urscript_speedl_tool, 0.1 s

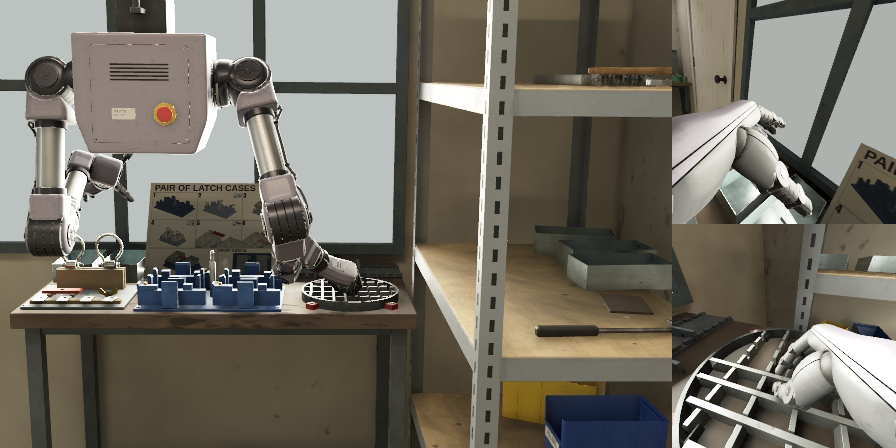R 28 566 2114, 8 83 55, 99 -10 1, 8, tips 15 35 123, 21 58 124, 5 58 124, -12 43 55, -28 40 51. L -626 333 2283, 23 61 76, 87 22 -44, 96, tips 15 12 123, 26 -105 124, 5 -106 125, -16 -106 122, -40 -102 103. Base. Camera 589, 0 18 98, 100 -1 0

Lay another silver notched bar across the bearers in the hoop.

speedl(in_tool([0.004, 0.006, -0.005, 0.00, 0.00, 0.00]), a=5) # right
rq_move(225) # right
set_thumb([0.000, 0.000, 0.000]) # right
set_index([0.000, 0.000, 0.000]) # right
set_middle([0.000, 0.000, 0.000]) # right
set_ring([0.000, 0.000, 0.000]) # right
set_little([0.000, 0.000, 0.000]) # right
speedl(in_tool([0.000, 0.000, 0.000, 0.00, 0.00, 0.00]), a=5) # left
rq_move(0) # left
set_thumb([0.000, 0.000, 0.000]) # left
set_index([0.000, 0.000, 0.000]) # left
set_middle([0.000, 0.000, 0.000]) # left
set_ring([0.000, 0.000, 0.000]) # left
set_little([0.000, 0.000, 0.000]) # left
set_base([0.000, 0.000, 0.00])
